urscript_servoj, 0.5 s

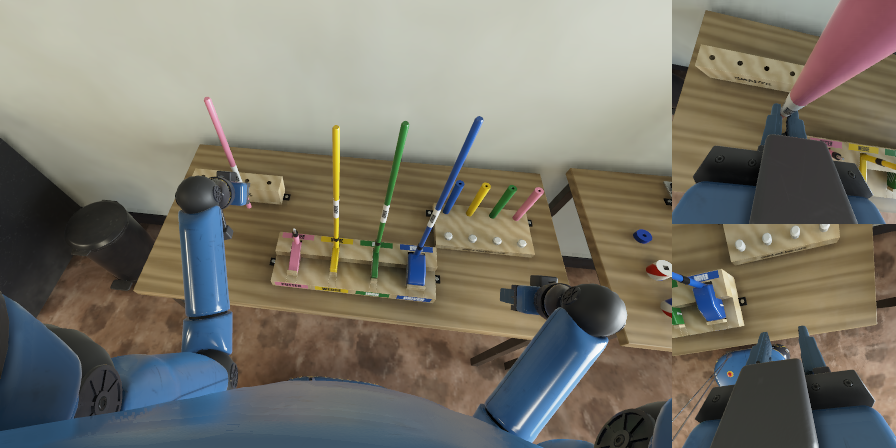R joints 33 -13 133 13 -100 -29, 377 -350 188, 41 0 -91, 0 -100 0, 41. L joints 14 4 113 9 -78 -12, 575 303 207, 65 1 -76, 1 -100 0, 11. Torso joints 641. Base. Camera 98 8 872, 52 6 -85, 11 -99 0
servoj([0.5789, -0.2292, 2.3296, 0.2299, -1.7404, -0.5008]) # right
rq_move(145) # right
servoj([0.2398, 0.0662, 1.9765, 0.1513, -1.3549, -0.2157]) # left
rq_move(225) # left
set_torso([0.641])
set_base([0.000, 0.000, 0.0000])

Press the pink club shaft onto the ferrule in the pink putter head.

servoj([0.5771, -0.2288, 2.3291, 0.2292, -1.7401, -0.4995]) # right
servoj([-0.0864, -0.1477, 2.2606, -0.0575, -1.4136, 0.0763]) # left
rq_move(255) # left
set_base([0.000, 0.000, 0.0001])
